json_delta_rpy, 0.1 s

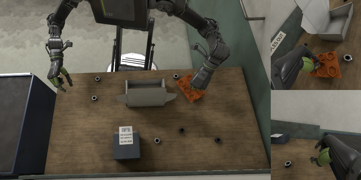R 475 -190 951, 51 52 -69, 85 -16 50, 22, tips 15 21 125, 15 72 125, 6 43 74, -10 40 66, -22 39 60. L 346 421 912, -1 1 -100, -90 43 1, 0, tips 16 -38 125, 20 -51 126, 6 -45 63, -10 -43 56, -22 -42 51. Base. Camera 771 244 1774, -38 -11 -92, -19 98 -4

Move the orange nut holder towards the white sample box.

{"left": {"position": {"x": 5.1, "y": -7.5, "z": -5.0}, "rotation": {"roll": -0.2, "pitch": 0.0, "yaw": -3.3}}}
